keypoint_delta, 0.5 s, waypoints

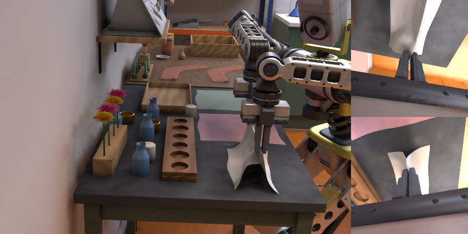R 237 445 1253, 0 100 -1, 100 0 -3, 2. L 229 444 1043, -1 100 -1, 100 1 -2, 6. Base. Camera 1352, 1 33 94, 100 -3 0

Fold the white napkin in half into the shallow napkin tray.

R502464506495500501504500501 L501464506496500501505500501 B500500500
